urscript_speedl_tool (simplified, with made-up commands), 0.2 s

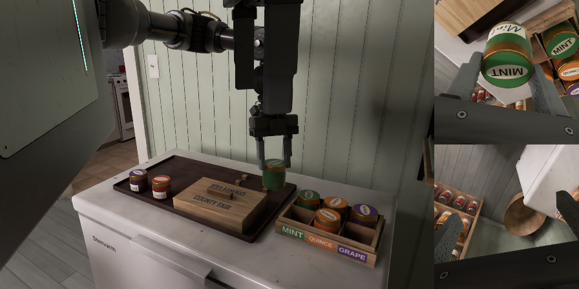R 37 41 269, 0 100 0, -11 0 99, 110. L 133 293 646, 3 98 -21, 99 1 16, 55. Camera 459, -1 34 94, 100 4 0

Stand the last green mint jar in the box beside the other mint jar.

right: speedl(in_tool([0.000, 0.000, 0.000, 0.00, 0.00, 0.00]), a=5)
right: rq_move(0)
left: speedl(in_tool([-0.134, 0.128, 0.077, -0.01, 0.01, 0.00]), a=5)
left: rq_move(151)
